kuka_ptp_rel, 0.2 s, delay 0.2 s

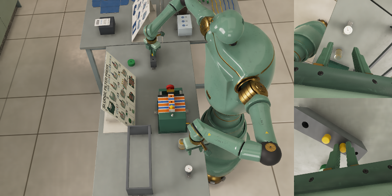R joints 24 88 -45 107 101 -78 12, 341 -494 76, -2 -1 -100, -50 87 0, 15. L joints 129 75 -123 127 125 -100 -10, 368 339 239, 1 0 -100, 100 -1 1, 46. Torso joints 339. Base. Camera 668 910 1584, -10 -57 -81, -96 27 -7

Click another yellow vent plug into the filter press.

R: PTP_REL {A1 0.54, A2 1.31, A3 0.56, A4 1.38, A5 1.44, A6 -1.06, A7 0.74}
R: GRIP(0.0)
L: PTP_REL {A1 0.01, A2 0.09, A3 0.00, A4 0.02, A5 -0.01, A6 -0.03, A7 -0.04}
